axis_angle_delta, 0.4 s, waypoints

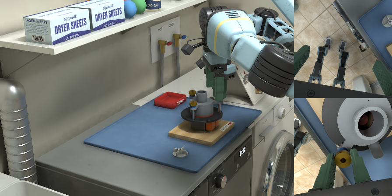R 332 -369 158, 0 0 -100, 57 -82 0, 26. L 432 -20 306, 0 0 -100, 0 -100 0, 110. Base. Camera 735 1301 794, -8 -93 -35, -99 10 -5

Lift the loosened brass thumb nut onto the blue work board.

right position: 2.9 -2.0 3.3; rotation: 0.00 0.00 -1.00 22.1; gripper: 0.0
left position: 0.0 0.0 0.0
base: 0.0 0.0 0.0
